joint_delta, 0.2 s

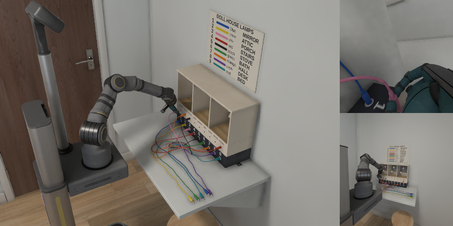R joints -47 54 -44 82 -93 -42 47, 609 219 101, 51 -18 -84, 9 98 -16, 2, tips 16 29 90, 17 48 92, 6 38 52. Torso joints 557. Base. Camera -234 -1272 1189, 40 74 -54, 88 -47 0

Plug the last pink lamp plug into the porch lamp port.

R539531502429457420520498t501507497i500491494m500500500
